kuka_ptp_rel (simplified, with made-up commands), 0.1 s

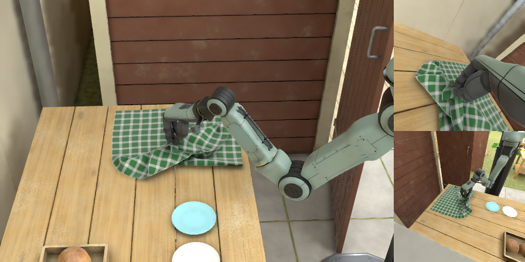R joints 24 31 108 -8 -91 11, 680 -277 90, 18 -8 -98, 77 -61 19, 0, tips 18 44 148, 28 60 150, 5 60 150, -16 59 145. Torso joints 415. Camera 654 1113 1225, -3 -78 -62, -100 4 0

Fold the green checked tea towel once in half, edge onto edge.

PTP_REL {A1 0.50, A2 1.14, A3 -2.44, A4 -1.25, A5 2.48, A6 2.08}
